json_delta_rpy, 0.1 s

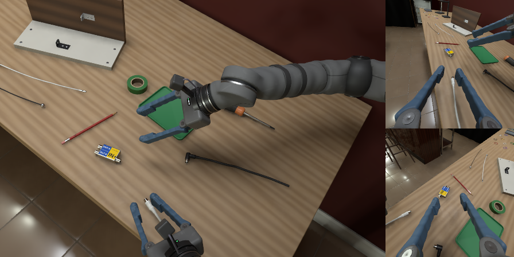R 671 104 121, 59 49 -64, 75 -62 22, 56. L 536 242 86, 86 -30 -42, -33 -94 0, 30. Camera 334 443 796, 30 -50 -81, -76 -64 11

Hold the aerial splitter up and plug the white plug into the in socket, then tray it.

{"right": {"position": {"x": 6.5, "y": 10.1, "z": -6.5}, "rotation": {"roll": 1.6, "pitch": 0.4, "yaw": -3.4}}, "left": {"position": {"x": 1.5, "y": -3.6, "z": -5.7}, "rotation": {"roll": 0.5, "pitch": 2.1, "yaw": 0.8}}}
